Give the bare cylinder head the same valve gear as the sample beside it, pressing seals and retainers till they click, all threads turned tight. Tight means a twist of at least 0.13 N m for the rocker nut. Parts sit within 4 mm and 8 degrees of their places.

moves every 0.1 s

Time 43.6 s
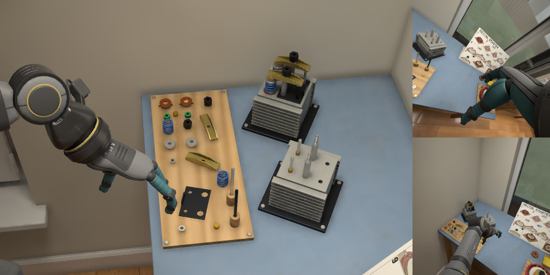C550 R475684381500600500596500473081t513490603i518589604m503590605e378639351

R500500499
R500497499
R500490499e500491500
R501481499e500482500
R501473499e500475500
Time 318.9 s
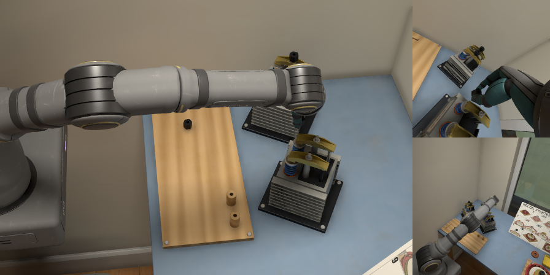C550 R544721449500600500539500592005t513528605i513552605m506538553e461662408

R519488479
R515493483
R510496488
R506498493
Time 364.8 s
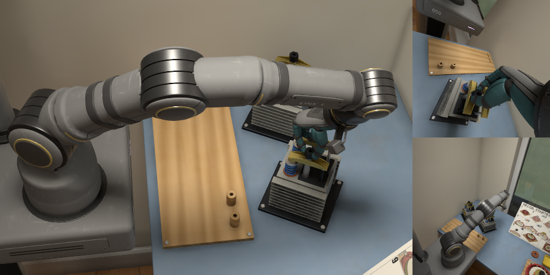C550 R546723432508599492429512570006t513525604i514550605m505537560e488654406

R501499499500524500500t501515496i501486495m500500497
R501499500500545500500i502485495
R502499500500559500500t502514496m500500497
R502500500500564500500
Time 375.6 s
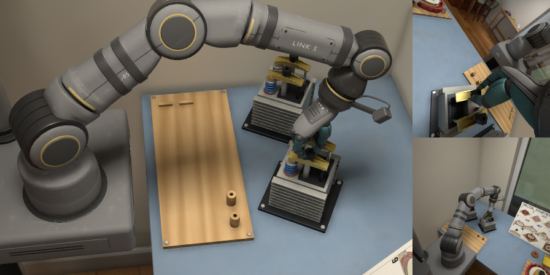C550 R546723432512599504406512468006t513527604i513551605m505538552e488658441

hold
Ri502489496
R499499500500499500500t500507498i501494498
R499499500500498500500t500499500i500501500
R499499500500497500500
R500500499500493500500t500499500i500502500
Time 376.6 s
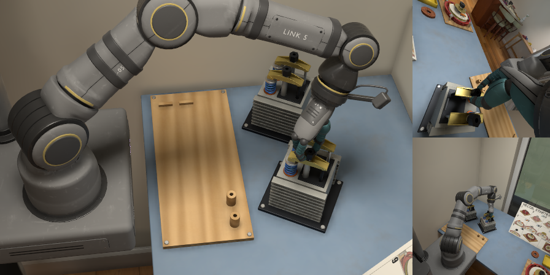C550 R546723432509599508422512439011t514523605i513555605m505538552e483654444

R501499499500433499500i500501500m500499506
R501499499500433499500t499499500i499501500m500499507
R501499499500432499500m500499506
R502499499499432500500i500501500m500500504
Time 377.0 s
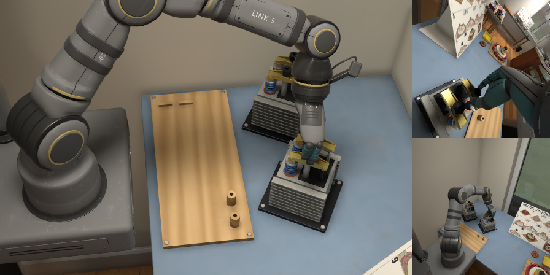C550 R546723432500599513502513401013t513521605i513557605m505536559e471642443

R502499500499433500500
R501500501500433499500m500500502
R500500500501433499500
R500500500501434499500m500500501
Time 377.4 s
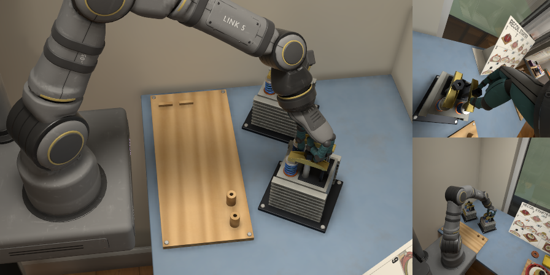C550 R546723432490599508575513436013t513521605i513557605m506536562e462633434

R501499500500439500500
R501499500500444500500
R501499499500447500500
R501499499501449500500
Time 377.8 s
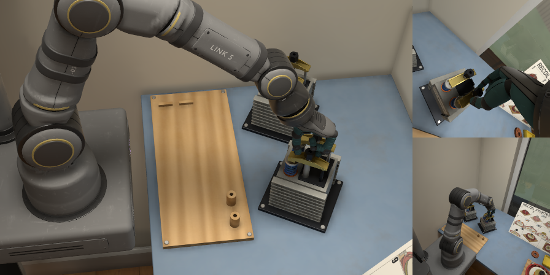C550 R546723432487599499599513502014t513521605i513558605m506536562e460631423

R501499499502449500500
R501499501502445500500
R501499501502439500500
R501499501502434500500
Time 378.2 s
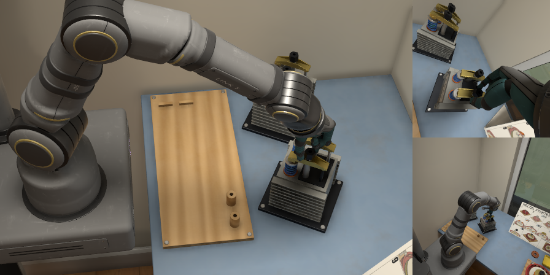C550 R546723432491599490576513564013t513521605i513558605m506536562e465633412

R500499500502434501500
R500499500502451501500
hold
hold
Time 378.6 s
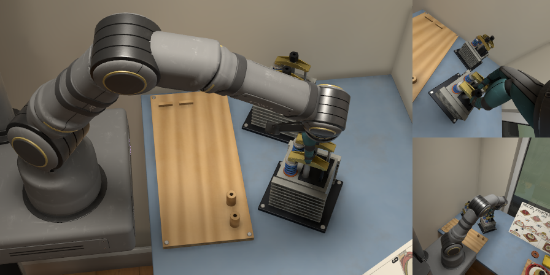C550 R546723432498599488523512596013t513521605i513558605m506536562e474639405

hold
hold
Rt500505500i500497500
Ri500496500
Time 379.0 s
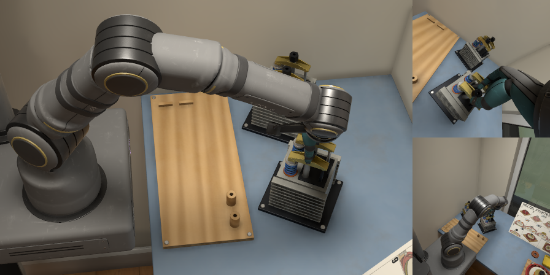C550 R546723432497599488523512597011t513523605i513556605m506536562e474640405

Rt500505500
R500500500500499500500t500505500i500496500
Rt500500499i500496500
Rt500499500i500496500
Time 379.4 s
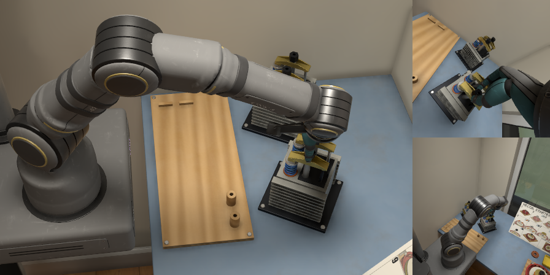C550 R546723432497599488522512597007t513525605i513553605m506536562e474640405

Rt501509498i501494498
Rt502520494i503485494m500500498
Rt503528488i504477489m500500497
Rt503527488i504477489
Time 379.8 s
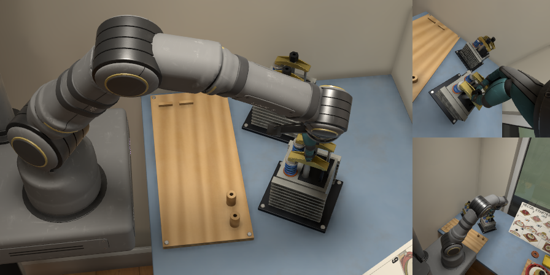C550 R546723432497599488522512597004t513527604i514551605m506536561e474640404

R500499500500509500500t503527488m500500497
R501499500500529500500i503476489m500500497
R501500499500550500500
R501500499500562500500
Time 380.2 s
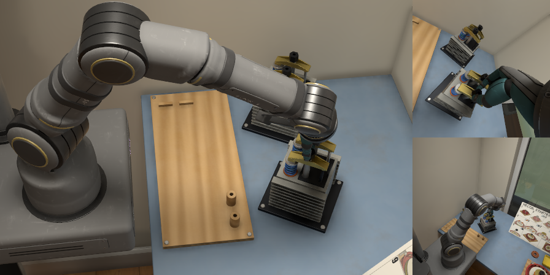C550 R546723432493599490558512581004t512528604i514551605m506536557e470636407

R501500498500563500500m500500497
R501500498500559500500
R501500498500555500500
R500500498499552500500
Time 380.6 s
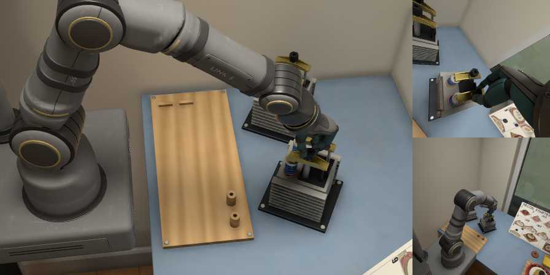C550 R546723432488599498597512522003t512528604i514552605m506536554e462631417

R500500498499551500500t505525489m500501499
R500500498499552500500
R500500497500557500500
R499500497499561500500
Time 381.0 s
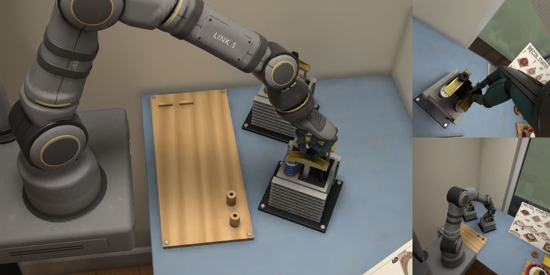C550 R546723432489599507590513458004t512528604i514552605m506537554e460631428

R499500497499563501500
R499500497498562501500
R499500498499558501500
R498500498499553501500
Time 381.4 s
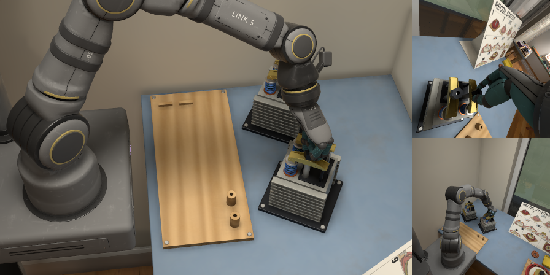C550 R547723432495599512545513412004t511528604i514551605m506537553e466637439

R498500498499547501500t507526488m500500499
R497499498499542501500
R497499498500536501500t510526488
R497499499500529501500
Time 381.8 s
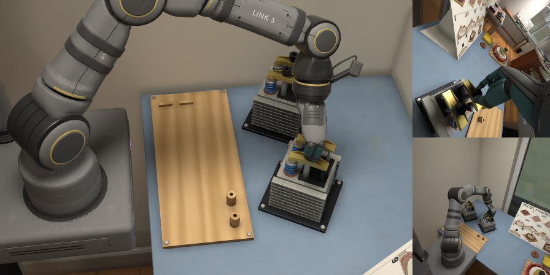C550 R547723431502599512489512401003t508528604i515551605m506537553e472644445

R497500499500517501500
R497499499500508501500t513526488
hold
hold
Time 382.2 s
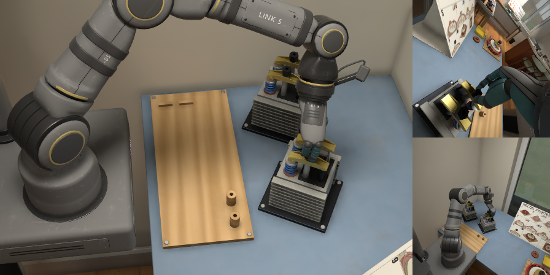C550 R547723431503599511478512403003t508528604i515550605m506537553e475646445

R498499500501509500500t514527488
R498499500501517500500
R498500500501521500500
R497500500501519501500t515527487i502478489
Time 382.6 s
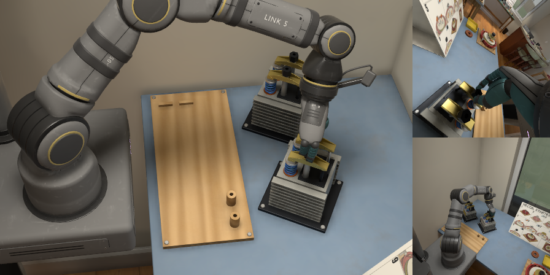C550 R547723431506599511461512409004t508528604i515550605m506537553e477648446

R498500500501512501500
R498499500
Rt516528487i502478489
hold
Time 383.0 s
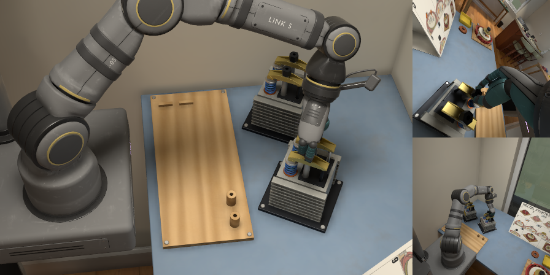C550 R547723431506599510454512412004t508527604i515550605m506537553e478650446

Rt517528486
Rt513522491i502482492
Rt505508498i500494498
Rt499500500i499501500
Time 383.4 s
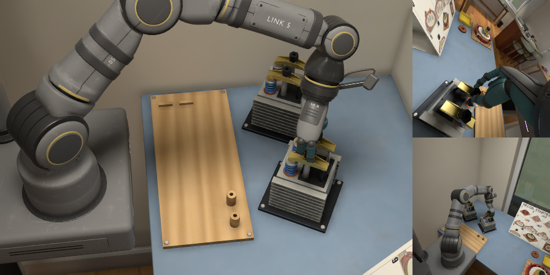C550 R546723432506599511454512412004t510527604i520551605m506537553e478650446

Rt497498500
Rt498498500i498501500
Rt500498500i499502500
Rt501493500i499505500m500500502
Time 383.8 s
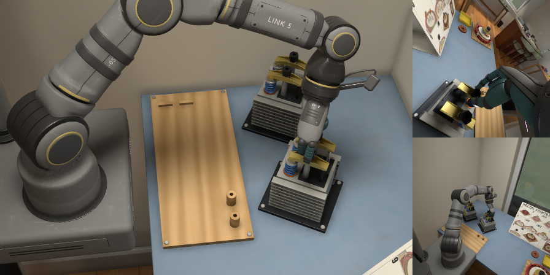C550 R546723431506599511454512412009t508524604i516554605m506537553e478650446

Rt503494500i499506500m500499505
Rt504496500i497506500m500500506
Rt503500500i497502500m500500505
R500499499500497500500t502501500i498499500m500500505
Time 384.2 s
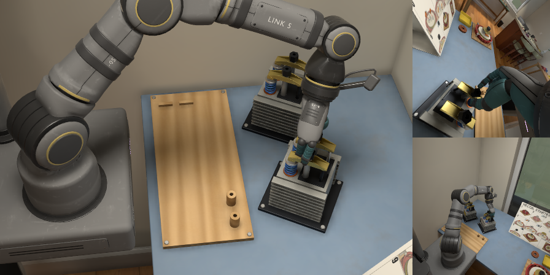C550 R546723432505599511454512412016t511520604i513560605m506537559e478650446

R501495499500477500500
R501489499500454500500t501500500
R501485499500438500500t501500500
R501485499500433500500m499500501
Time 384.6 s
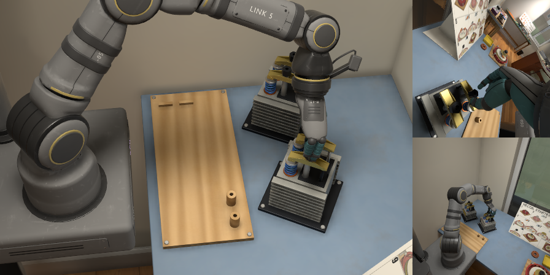C550 R546719431499599512507512401015t512520604i513558605m506537562e471642444

R501489500500432499500
R502494502500432499500
R502498504500432500500
R503499506500433500500
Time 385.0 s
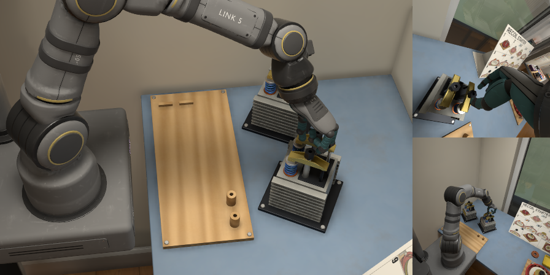C550 R546717432490599507579513440014t512520604i513558605m505536562e460633434

R504499507501437500500
R504499507501441499500
R505500507501445500500
R505499508501446500500
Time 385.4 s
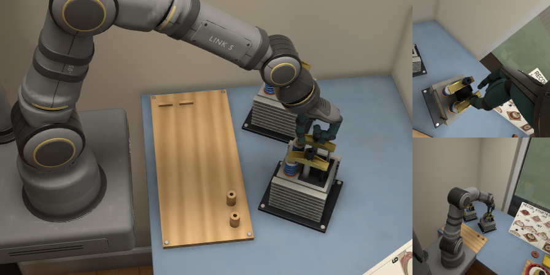C550 R547717435487599498599513508014t512520604i513558605m505536562e459630424

R505500509501445500500
R505499510501441500500
R505499511502436500500
R505499512502433501500
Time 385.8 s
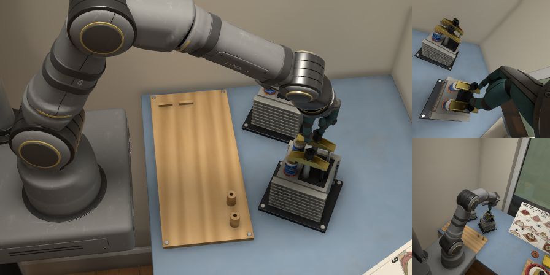C550 R549717438492599489567513573014t512520604i513558605m505536562e465633417

R504500511502432501500
R503500509502432501500
R502500507502432501500
R502500505501432501500
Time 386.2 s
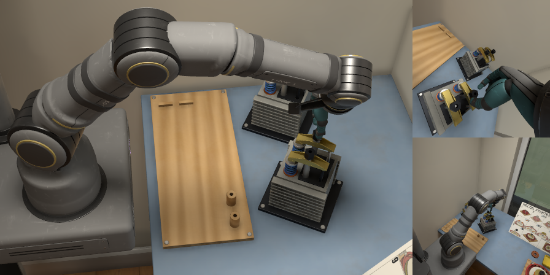C550 R550717442502599488490513599014t512520604i513558605m505536562e479643412

R501500503501432501500
R500500501500432500500
R499500499500432500500
R499502499500432500500
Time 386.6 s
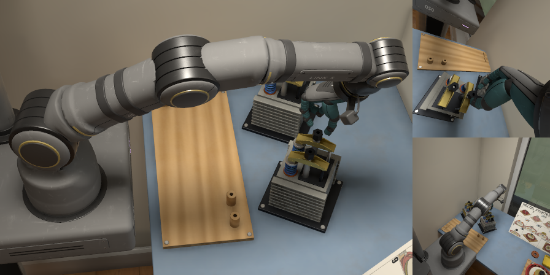C550 R551717442511599493419513558014t512520604i513558605m505536562e492657415

R499505499500436501500
R500509499499456501500
R500510500499478500500
R500510500
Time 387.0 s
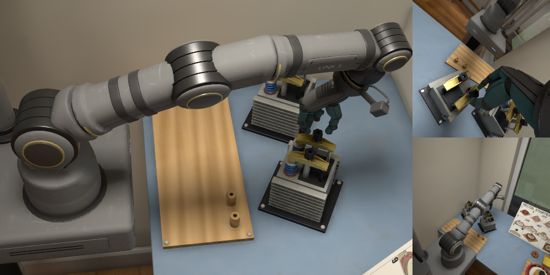C550 R551720442512599499401512512014t512520604i513558605m505536562e496665422

R500508500
hold
hold
R500500499
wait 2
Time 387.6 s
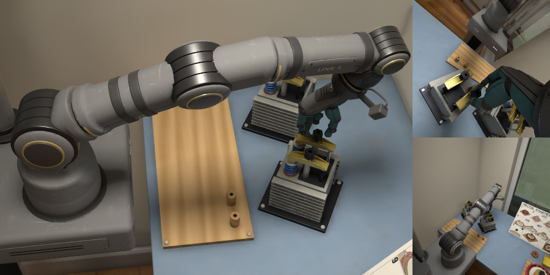C550 R551722442512599499401512512014t512520604i513558605m505536562e496666422

Rt500505500i500495500
hold
Ri500494500
Rt500504500i500494500
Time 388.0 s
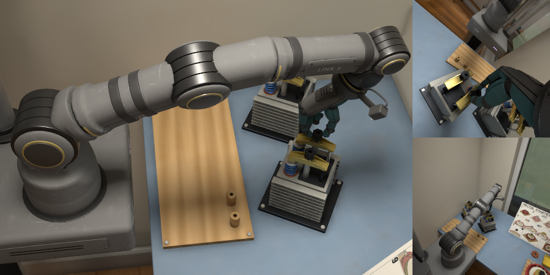C550 R551722442512599499401512512008t513524604i513553606m505536562e496666422

Rt500504500i500494500
Rt500502499i500497499
Rt501507498i501492497m500500499
Rt501512496i502488495m501500497
R500500500500512500500t501513496i502487495
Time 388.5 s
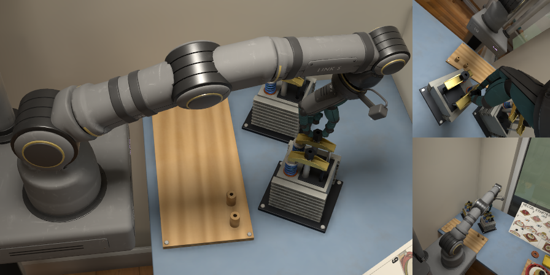C550 R551722442512599498402512512006t513526604i513551605m505537561e496666422

R500499500500534500500t501514496i502486495m500500497
R500499500500555500500m500500497
R500499499500565500500e483468477
R501499500501567500500m500500497
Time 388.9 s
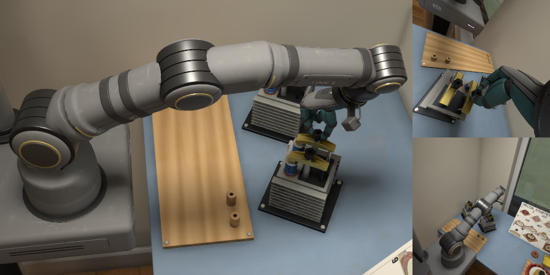C550 R551722442509599491428513569005t511526604i513551605m505537557e493659416

R501499500501568500500
R501499499501568500500
R501499499500568500500t503514496m500500498
R501499499500568500500
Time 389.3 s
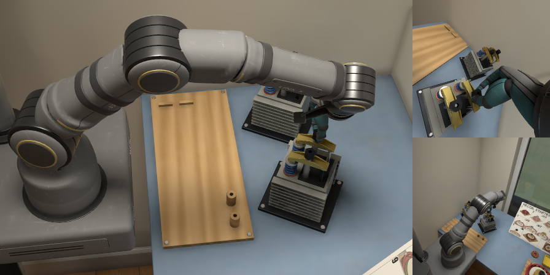C550 R551722442499599487503513599005t511526604i513551605m505537555e483646412

R501499498500568500500
R500500498500567500500m500501498
R500500498500567499500
R500500498500566499500
